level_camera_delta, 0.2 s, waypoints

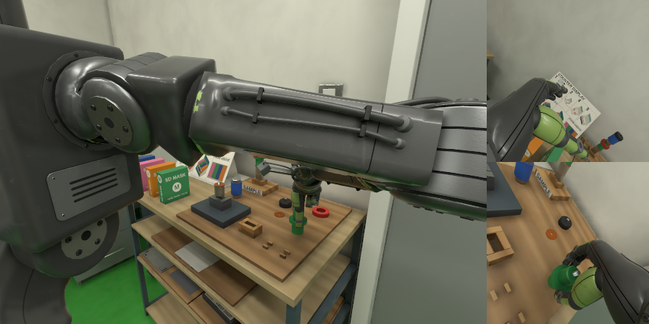R 149 336 577, 1 100 0, 22 0 98, 44, tips 15 16 125, 23 76 125, 6 74 126, -10 41 57, -21 40 52. L -444 -7 843, 95 25 18, 17 3 -98, 96, tips 15 12 123, 21 -106 124, 4 -106 125, -13 -107 122, -28 -104 102. Base. Camera 1213, 0 29 96, 100 1 0

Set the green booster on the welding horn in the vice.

R459478527500490500485t502522496i499492499m500489497r499501499l500501499 L500500500 B500500500
